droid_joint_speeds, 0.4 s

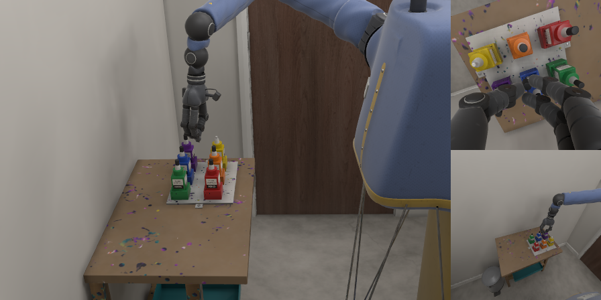R joints 113 51 -114 121 -71 7 91, 673 -260 181, 8 10 -99, 37 92 12, 0, tips 0 -13 176, 15 13 179, -15 4 175. Torso joints 722. Base. Camera 412 1325 946, 9 -88 -46, -100 -7 -6

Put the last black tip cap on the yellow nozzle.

[0.08, 0.37, -0.07, 0.19, -0.07, -0.03, -0.19, 1.00, 0.000, 0.000, 0.000, 0.000, 0.000, 0.000, 0.000, 0.000, 0.000, -0.002, 0.000, 0.000, 0.000]
